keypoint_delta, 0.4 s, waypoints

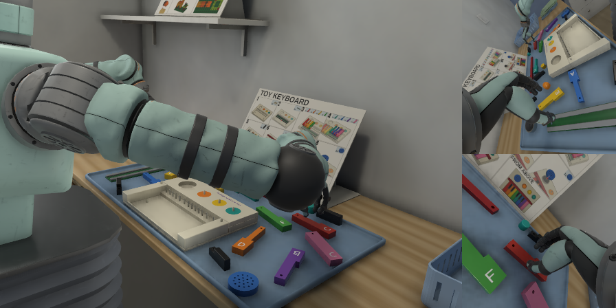R 213 423 857, -1 100 0, 78 0 63, 28, tips 13 21 104, 18 60 105, 3 63 105. L -236 323 1184, 0 100 0, -90 0 44, 51, tips 12 -8 105, 18 -72 106, 4 -73 105. Base. Camera 474, 1 32 95, 100 -4 0

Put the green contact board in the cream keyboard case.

R500502500498500497505500503t499496500i500501500m500498500 L483600506514500527483501473t500503500i500499500m500499500 B500500500
